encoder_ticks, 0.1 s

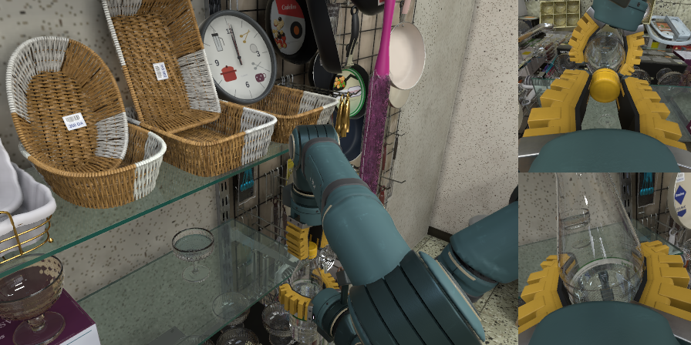R joints -54 49 -26 119 49 -70 -18, 600 15 119, 98 -20 0, -20 -98 0, 54. L joints -7 40 35 68 -37 91 -144, 583 18 222, 0 0 -100, 8 100 0, 26. Torso joints 142. Camera 217 520 661, 63 -65 -43, -72 -70 -1
1437,2600,1756,3403,2610,1251,1838,54,1970,2505,2442,2818,1623,3087,413,26,142

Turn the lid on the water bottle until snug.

1436,2598,1756,3403,2612,1254,1835,41,1974,2507,2450,2818,1619,3089,370,4,142
